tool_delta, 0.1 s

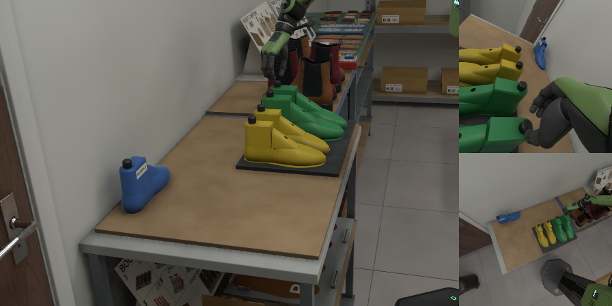R 120 551 1846, 0 100 0, -74 0 -67, 30, tips 15 24 124, 24 69 125, 7 69 125, -10 40 66. Base. Camera 746, -3 41 91, 100 7 0

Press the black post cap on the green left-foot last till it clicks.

R501500515500500500499t500500500i500500500m500500500r500500500 B500500500
